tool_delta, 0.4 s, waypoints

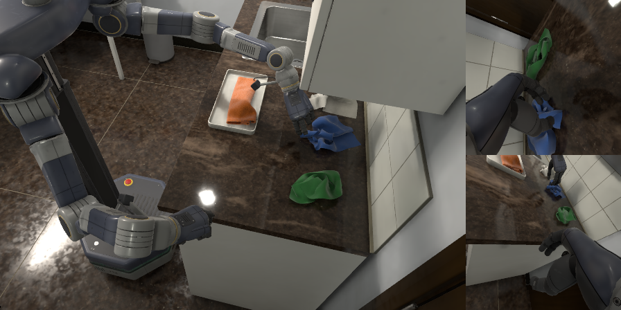R -74 758 350, 6 100 6, 74 -9 67, 49, tips 15 15 124, 24 79 125, 7 79 125, -10 40 66, -22 39 60. L 256 790 752, 42 91 5, -13 1 99, 30, tips 15 -25 124, 23 -69 125, 6 -69 125, -10 -40 66, -22 -39 60. Base. Camera 1761, 3 79 62, 100 -3 0

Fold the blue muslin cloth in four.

R500500500500500500501t500500500i500500500m500500500r500500500l500500500 L499500546500500500498t500500500i500501500m500500501r500500500l500500500 B500500500
